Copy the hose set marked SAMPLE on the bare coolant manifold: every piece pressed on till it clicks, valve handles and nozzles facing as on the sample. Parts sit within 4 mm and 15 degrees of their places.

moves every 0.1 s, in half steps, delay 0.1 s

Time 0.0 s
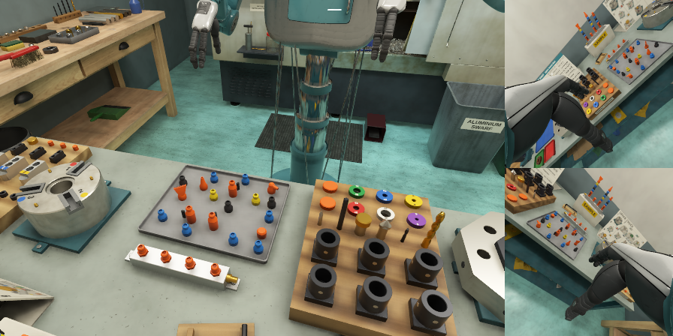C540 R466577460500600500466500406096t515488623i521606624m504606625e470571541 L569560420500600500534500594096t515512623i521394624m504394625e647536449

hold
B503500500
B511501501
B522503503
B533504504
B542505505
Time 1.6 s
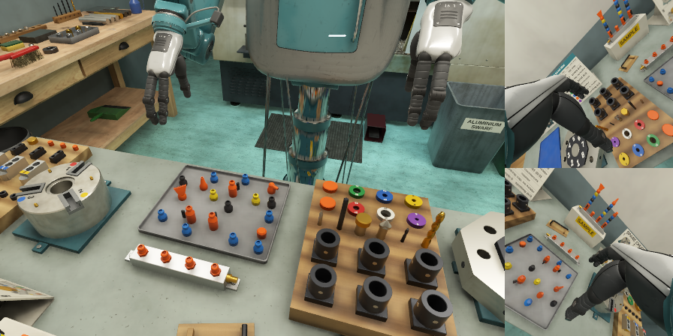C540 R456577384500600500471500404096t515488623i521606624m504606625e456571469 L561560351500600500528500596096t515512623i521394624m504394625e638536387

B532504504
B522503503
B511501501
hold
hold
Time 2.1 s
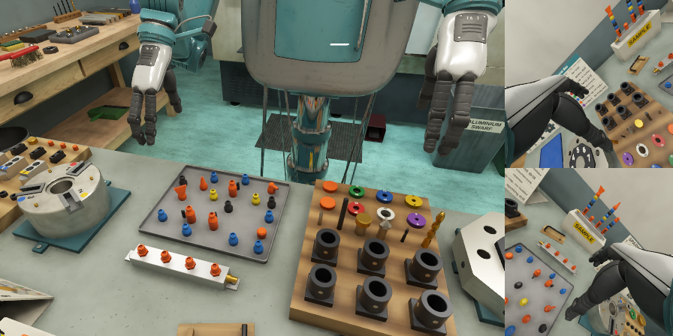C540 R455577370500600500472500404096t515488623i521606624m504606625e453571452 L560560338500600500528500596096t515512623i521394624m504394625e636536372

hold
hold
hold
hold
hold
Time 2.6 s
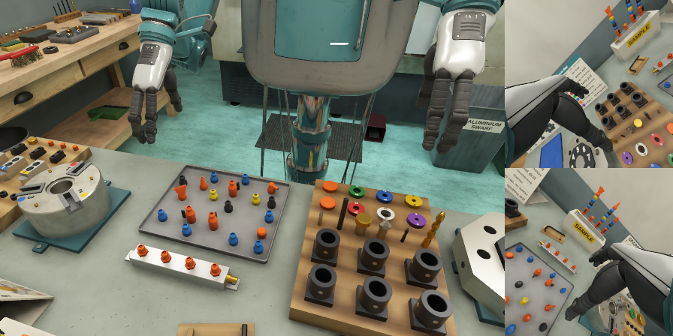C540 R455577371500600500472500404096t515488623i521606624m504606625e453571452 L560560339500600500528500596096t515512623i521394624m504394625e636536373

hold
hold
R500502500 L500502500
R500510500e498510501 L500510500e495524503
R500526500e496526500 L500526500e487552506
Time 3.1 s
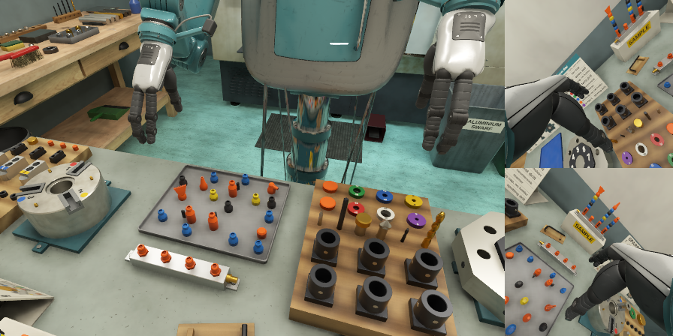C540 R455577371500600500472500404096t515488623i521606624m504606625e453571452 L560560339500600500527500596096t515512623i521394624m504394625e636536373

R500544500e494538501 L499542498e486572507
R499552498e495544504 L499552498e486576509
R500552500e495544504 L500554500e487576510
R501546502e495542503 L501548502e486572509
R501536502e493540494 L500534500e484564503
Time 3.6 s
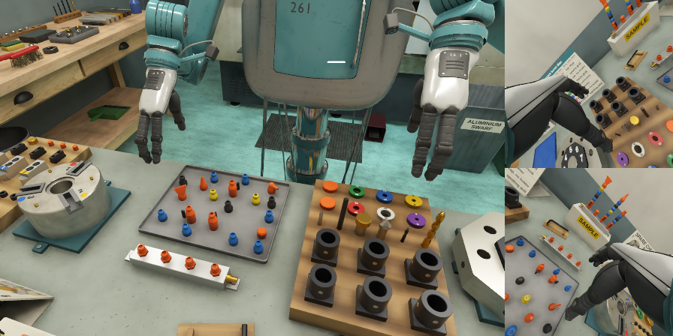C540 R455589371500600500472500404096t515488623i521606624m504606625e452580453 L560573339500600500527500596096t515512623i521394624m504394625e633553375

R500518500e493530490 L500516500e482550500
Re495512494 Le487526500
hold
hold
hold
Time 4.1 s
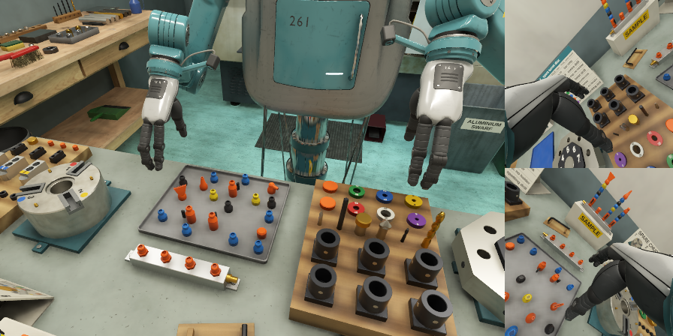C540 R455592371500600500472500404096t515488623i521606624m504606625e451586452 L560576339500600500528500596096t515512623i521394624m504394625e630563375

hold
Rm500497500
Ri498500500m500480498
Ri496500500m500453483
Ri495500500m502443459
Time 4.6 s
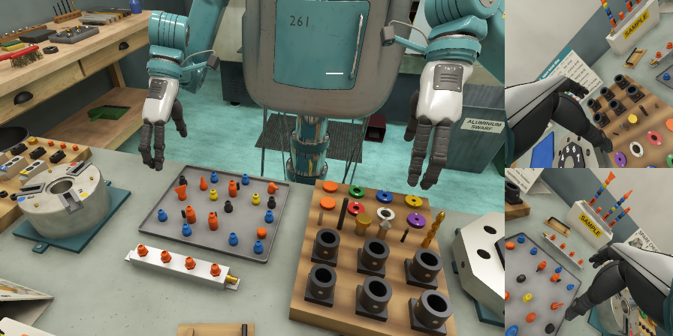C540 R455593371500600500472500404096t515488623i521606624m504601625e451586452 L560576339500600500528500596096t515512623i521394624m504394625e630563376

Ri496500500m502459454
Rm502483466
hold
Rm500499495
Rt500501500i499495501
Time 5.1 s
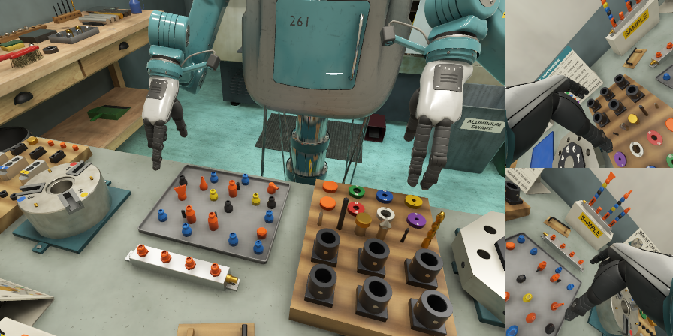C540 R455593371500600500472500404072t515488623i516605624m506544576e451586452 L560576339500600500528500596096t515512623i521394624m504394625e630563376

R505502496500492500500t500506501i500489501
R513502490500482500500t500512501i500484501
R526514476500466500500t500515501i500487500
R541532465500448500500t500513500i500487500
R548546457500440500500t500512500i500487500
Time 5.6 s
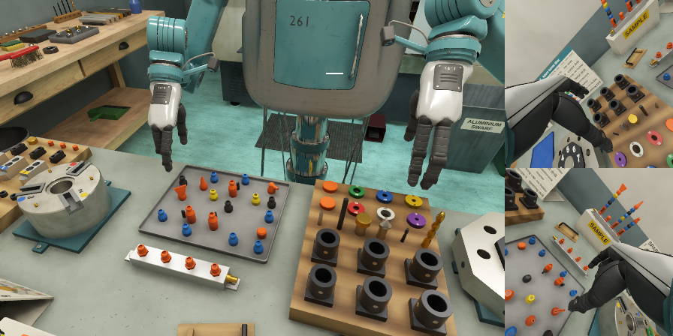C540 R459595367500600500491500400050t515501624i515588625m506543575e450585451 L560576339500600500528500596096t515512623i521394624m504394625e630563376

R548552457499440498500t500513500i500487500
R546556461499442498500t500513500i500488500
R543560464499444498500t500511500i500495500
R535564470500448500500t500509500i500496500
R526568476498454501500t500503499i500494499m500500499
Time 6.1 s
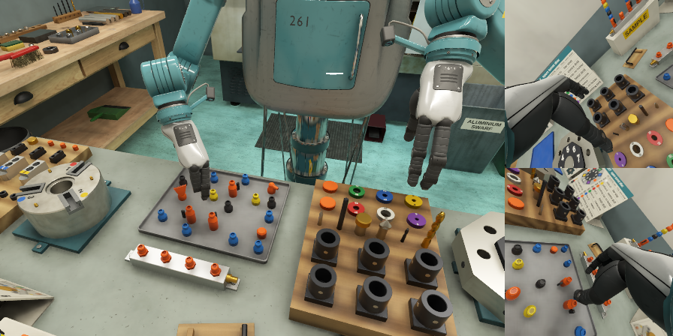C540 R471610357500600501543501410024t515518624i515573625m506543574e447583445 L560576339500600500528500596096t515512623i521394624m504394625e630563376

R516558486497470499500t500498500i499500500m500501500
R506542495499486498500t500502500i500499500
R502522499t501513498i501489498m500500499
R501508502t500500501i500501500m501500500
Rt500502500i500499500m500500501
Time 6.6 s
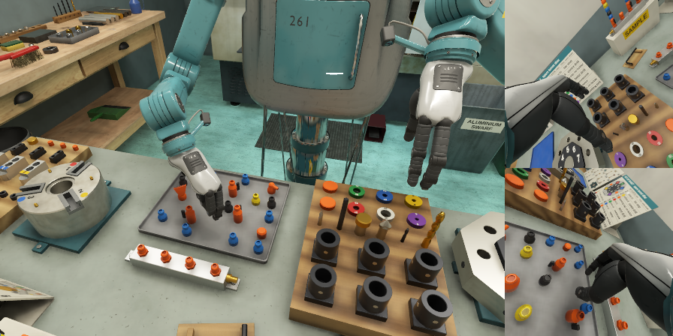C540 R474621354500600500560500420013t516526624i516566624m506544574e448583442 L560576339500600500528500596096t515512623i521394624m504394625e630563376

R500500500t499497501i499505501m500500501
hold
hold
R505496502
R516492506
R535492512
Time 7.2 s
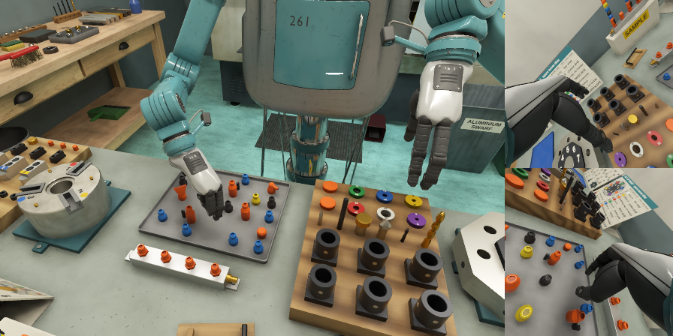C540 R475621354500600500559500420018t515524624i515569625m506544574e448583442 L560576339500600500528500596096t515512623i521394624m504394625e630563376

R551496520
R562500524e531518514
R562502524
R551504518
R530508512
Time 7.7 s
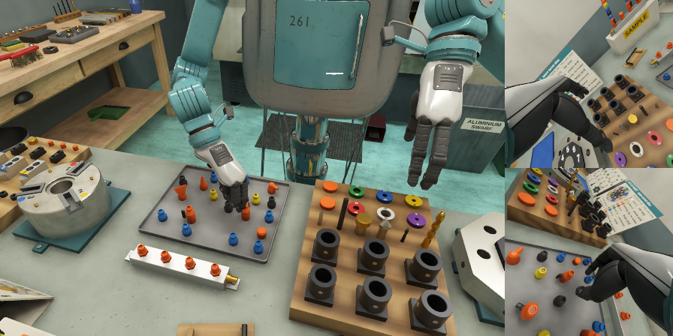C540 R488620359500600500559500420018t515524624i515569625m506544574e454586445 L560576339500600500528500596096t515512623i521394624m504394625e630563376

R516506506
hold
hold
hold
R498514501t500505500i500497500
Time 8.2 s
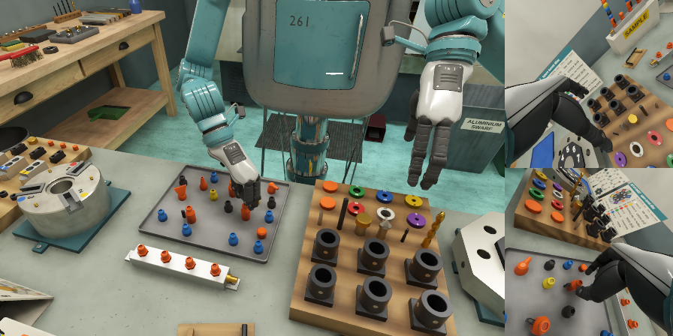C540 R492621361500600500559500420018t515524624i515569625m506544574e456587446 L560576339500600500528500596096t515512623i521394624m504394625e630563376

R499528503t500506500i500496500
R499528503t500506500i500496500
R500518500t500505500i500496500
R500510500t500504500i500496500
Rt500504500i500496500
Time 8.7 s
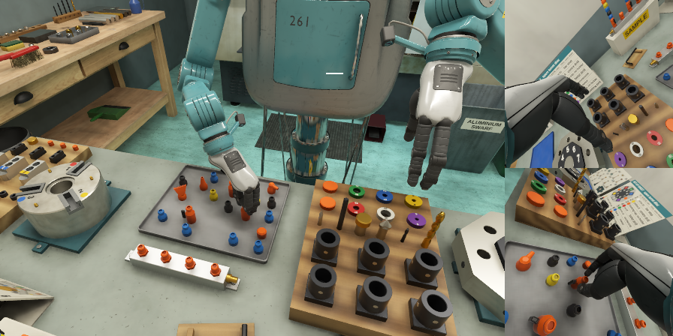C540 R492626361500600500559500420008t515531625i515565625m506543574e457588447 L560576339500600500528500596096t515512623i521394624m504394625e630563376

Rt500505500i500495500
Rt500505500i500495500
Rt500505500i501495500
R499498498t500504499i500496499
R499488498t501509496i501491496m500500497
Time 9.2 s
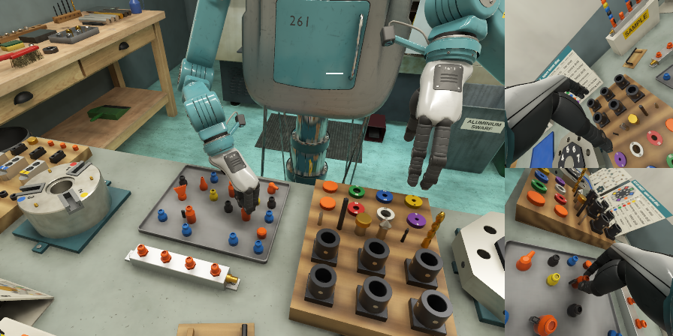C540 R492626361500600500559500420002t515535625i516561626m506543574e457588447 L560576339500600500528500596096t515512623i521394624m504394625e630563376

R497476495t502515494i503486494
R492462475t502515494i503486494m500500497
R486456451500498500500i502486495m500500497
R476458425500496500500m500500497
R468466404500496500500m500500497
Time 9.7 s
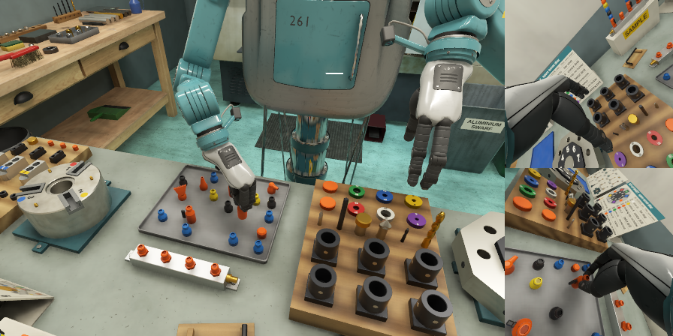C540 R490618354500600500560500420000t515536624i516559625m506544570e455586441 L560576339500600500528500596096t515512623i521394624m504394625e630563376

R467474394500496500500m500500497
R467482394500494500500
R472488409m500500497
R476494427498496501500e503450437
R483502450m500500497e499462456
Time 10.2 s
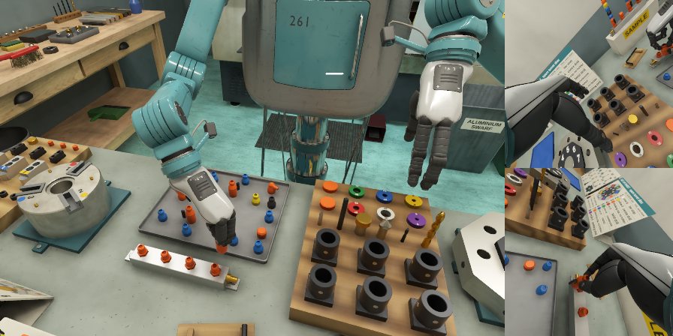C540 R482613330500600501563500423000t515536624i516559625m506544567e456574417 L560576339500600500528500596096t515512623i521394624m504394625e630563376

R488506470
R495506489
Rm500501498
R500502500
hold
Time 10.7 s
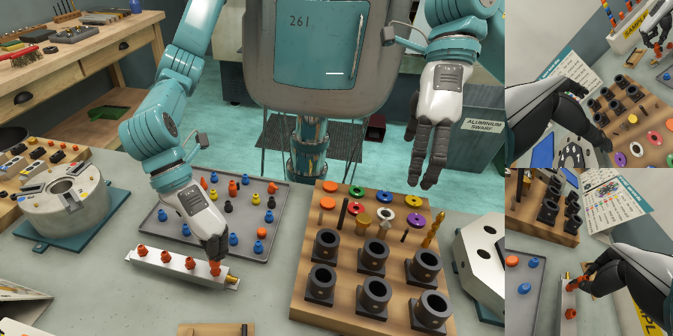C540 R479613323500600500564500423000t515536624i516559625m507544563e457568410 L560576339500600500528500596096t515512623i521394624m504394625e630563376

hold
R498512501500504500500
R497526504500510500500
R499530503
R499528503500504500500
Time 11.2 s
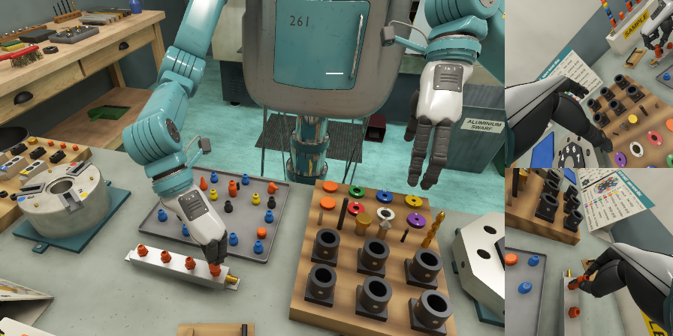C540 R479617323500600500561500421001t515536624i516559625m507545563e457569411 L560576339500600500528500596096t515512623i521394624m504394625e630563376

R498530505
R499540507t502513496i502489496
R497542508t501508498i501494498m500500501
Rt501506499i501495499m500499503
Rm500499504
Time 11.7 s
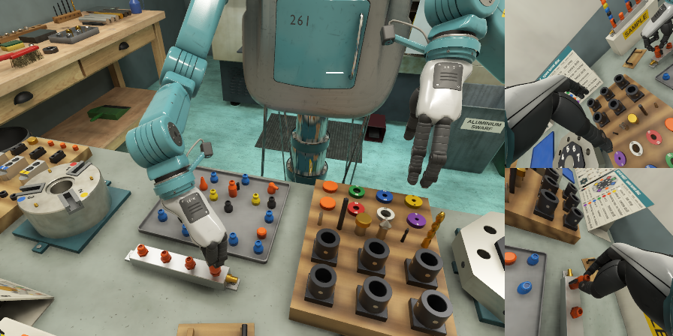C540 R479618323500600498560498420001t515536624i516559624m507545563e458570412 L560576340500600500528500596096t515512623i521394624m504394625e630563376

R499538507
R499536507t501505499i501496499
R500524504t500502500i500499500m500500499
R501510502t500499500i500501500m500500498
R500504500t500499500i500502500
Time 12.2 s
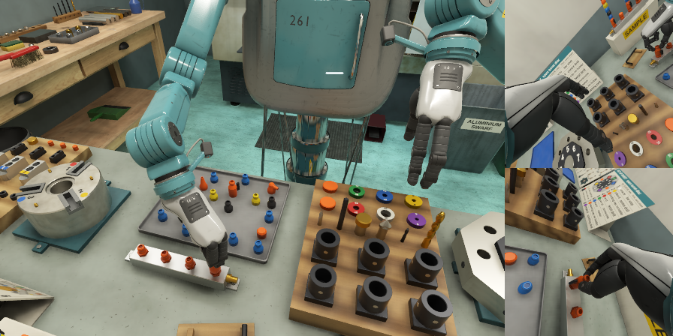C540 R479618323500600499560499420002t515534624i516560625m507544566e458570412 L560576339500600500528500596096t515512623i521394624m504394625e630563376

R500496500t500498500i500503500
R501484502t500498500i500503500
R501472506t500493500i499506500m500500501
R503464530500508500500t500492500i499506500m500500505
R503464558500516500500i499506500m500500504
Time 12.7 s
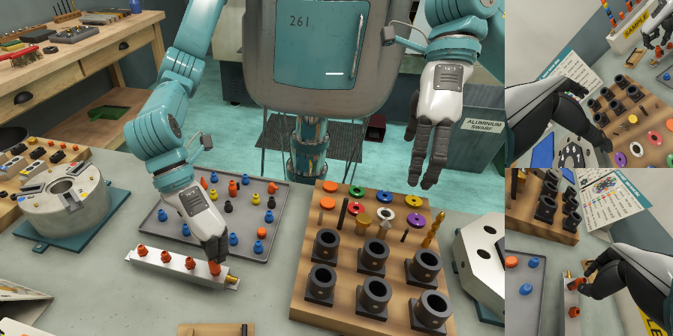C540 R479614324500600500560500420010t514530624i516565625m507544565e457570412 L560576339500600500528500596096t515512623i521394624m504394625e630563376

R506480592500524500500t501496500
R507496614500528500500m500499504
R510512624502530499500
R511520625502530499500m500499504
R510526624502530499500
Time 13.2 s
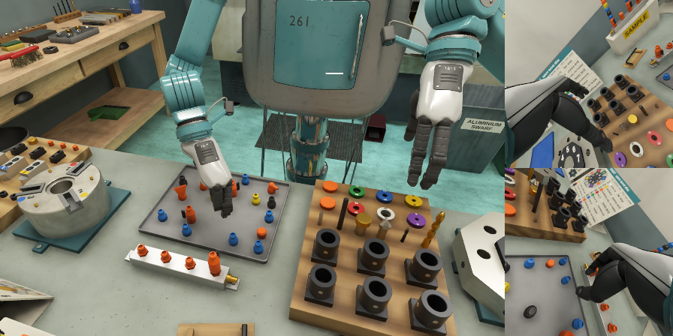C540 R481612351500600500539500408017t515524624i515570625m507543571e450582435 L560576339500600500528500596096t515512623i521394624m504394625e630563376

R508530620502530499500m500501502
R509530602500528500500e522518611
R507528581500524500500e528510591
R504524551502518499500
R502520528503512501500
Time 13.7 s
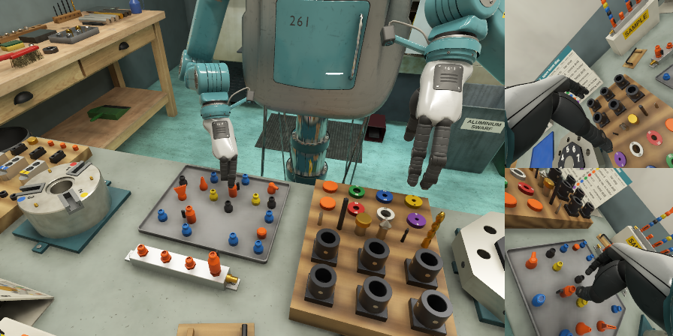C540 R483619378500600499515499401017t515524624i515570625m507543574e454588466 L560576339500600500528500596096t515512623i521394624m504394625e630563376

R502512513
hold
hold
hold
R499516498t500504500i500497500
R500530500
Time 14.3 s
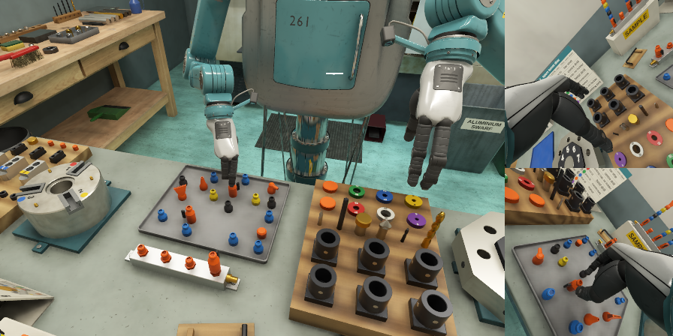C540 R484621380500600500511500401017t515524624i515570625m507543574e456588471 L560576339500600500528500596096t515512623i521394624m504394625e630563376

R500528500
R500518500t500503500i500497500
R500510500t500503500
Ri500497500
Rt500503500i500497500
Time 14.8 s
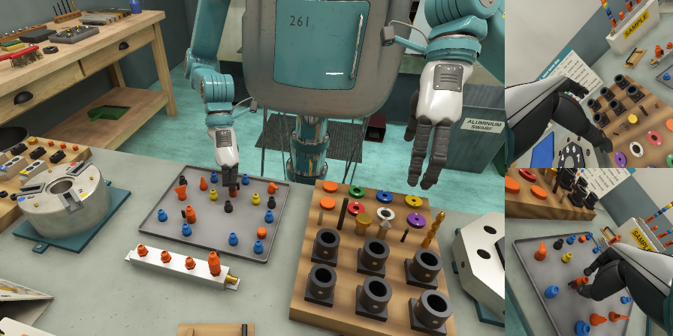C540 R484626380500600501511501401010t516529624i515566625m507543574e457588472 L560576339500600500528500596096t515512623i521394624m504394625e630563376

Rt500503500i500497500
Ri500497500
Rt499503500i500497500
R497488499t499503500i500497500
R494474492t499503500i500497500
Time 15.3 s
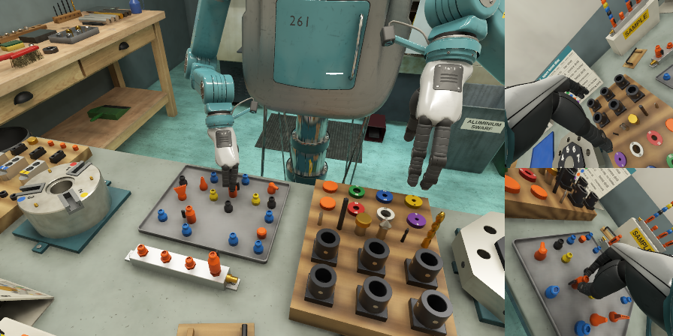C540 R484626380500600500511501401005t516533624i515562625m507543574e457588472 L560576339500600500528500596096t515512623i521394624m504394625e630563376

R484462472499492498500t500504500i500496500
R472460449499482498500t501502499i501498499
R454464422500476500500t501508497i501492497m500500498
R445470402500472500500t502513495i502487495m500500497
R441476395500472500500t502514495i502487495
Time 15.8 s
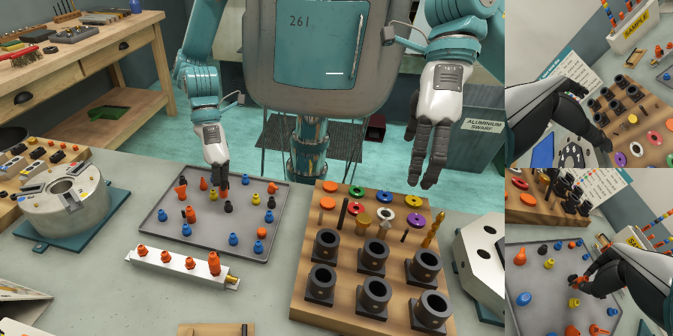C540 R477618370500600500522500402002t515535624i516560625m507543573e449586460 L560576339500600500528500596096t515512623i521394624m504394625e630563376

R439480394500472500500m500500497
R439486394500470500500t501513496m500500497
R441490395497470499500m500500497
R448494409497472499500m500500497
R457498428498476501500
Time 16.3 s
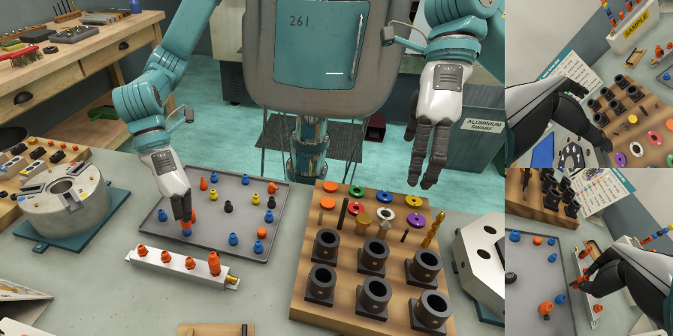C540 R461613342500600500548500412000t515536624i516559624m507544569e441575432 L560576339500600500528500596096t515512623i521394624m504394625e630563376

R471504452499482503500m500500497
R484508472500486500500
R492506488m500500497
hold
hold
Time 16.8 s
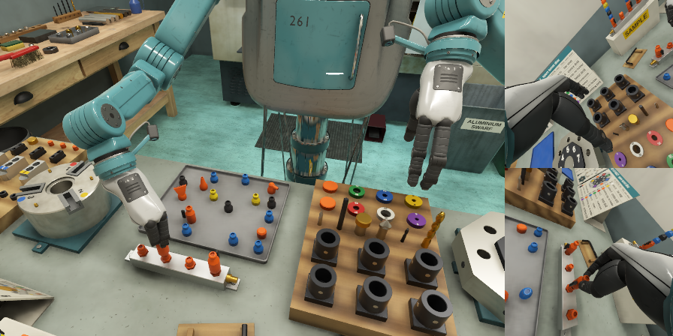C540 R455613330501600500561500421000t515536624i516559624m507544565e443567418 L560576339500600500528500596096t515512623i521394624m504394625e630563376

Rm500501499
R498502501499502503500
R498506501498516501500
R499510503500528500500
R499516503500520500500
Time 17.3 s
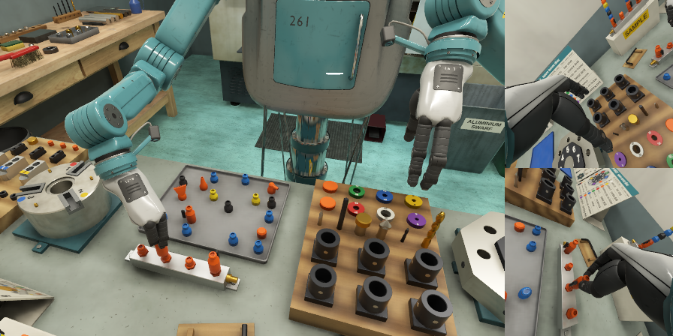C540 R454614330500600500559500419001t515536624i516559624m507545563e443568419 L560576339500600500528500596096t515512623i521394624m504394625e630563376

R501520502500508500500
R501524502
R499524503
R498530505
R499540507
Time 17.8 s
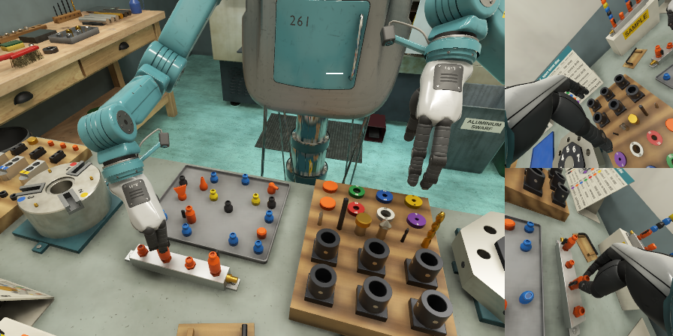C540 R454618330500600499549499413000t515536624i516558624m507545563e444570421 L560576339500600500528500596096t515512623i521394624m504394625e630563376

R500542509
Rt501509497i501492498
Rt501504499i500497500m499500501
Rm499500503
R499536507t501503500i501498500m500500502
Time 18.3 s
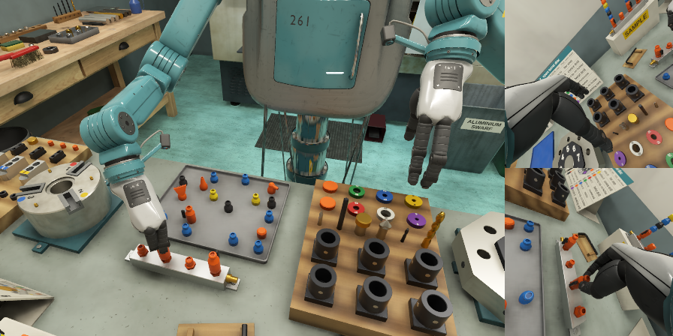C540 R454618330500600497549498413001t515535623i516558624m507545564e444570422 L561576340500600500528500596096t515512623i521394624m504394625e630563376

R500524504t500502500i500499500m501500500
R501510502t500501500i500501500m501500498
R500504500t500499500
R502496499t500498500i500502500 L499500498
R505486502502502499500t500498500i500503500
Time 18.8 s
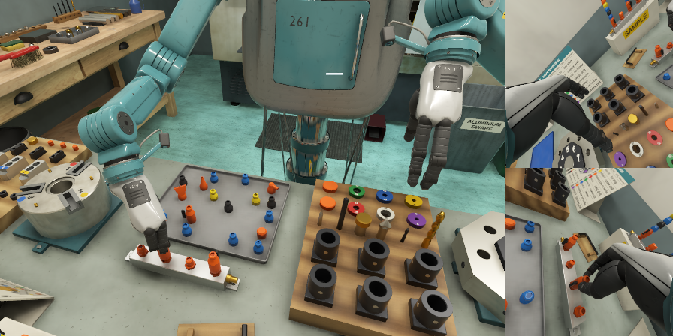C540 R454618330500600500549500413004t515533624i516559624m507545563e444570421 L560576339500600500528500596096t515512623i521394624m504394625e630564376

R513480505500508500500t500493500i500507500m500500502
R530482512500524500500t500487500i499512501m499499505
R552492522500544500500m499500506
R579504531500562500500t500493501i499507501m499500506e552556540
R599512537500572500500t501498500i500503500m500500506e584564538
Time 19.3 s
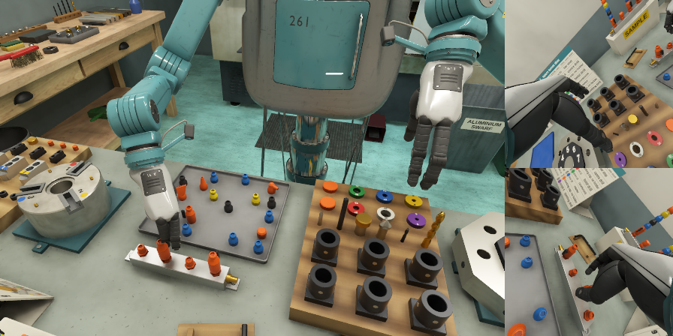C540 R463615334500600500527500404022t514521624i515571625m506544568e445574426 L560576339500600500528500596096t515512623i521394624m504394625e630563376

R607518540500578500500m500500502e598556529
R608524542500580500500i500501500m500500502e584536513
R606530541500582500500m500500502e568518494
R595532537500580500500e580512486
R573530527498568501500e588508489
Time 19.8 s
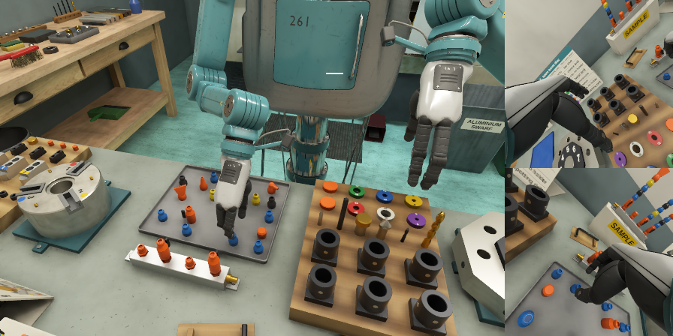C540 R491621345500600500457500410023t515520624i515574625m506544573e466586431 L560576339500600500527500596096t515512623i521394624m504394625e630563376

R551528520500552500500e569502487
R529526510500534500500e535496486
R511522504501518502500e512496488
R503514501e502496495
R501506502500502500500
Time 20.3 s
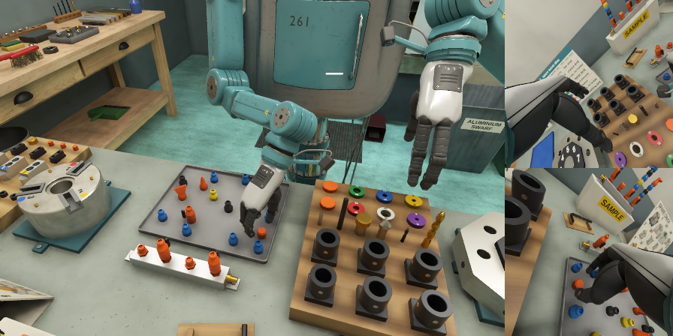C540 R501627348499600500428500430023t515520624i515574625m506544574e480587428 L560576339500600500528500596096t515512623i521394624m504394625e630563376

hold
R500500500
R500502500t500502500i500497500
R500512500t500504500i500495500
R499524503i500495500
R499524503t500504500i500495500
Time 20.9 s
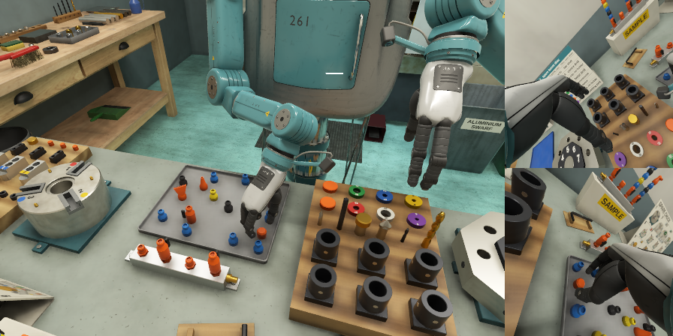C540 R501629348500600500428500431021t515522624i515572625m506544574e481586429 L560576339500600500528500596096t515512623i521394624m504394625e630563376

R500518500i500495500
Rt500503500i500495500
R500502500t500503500i500495500
R500500500i500495500
Rt499503500i500495500
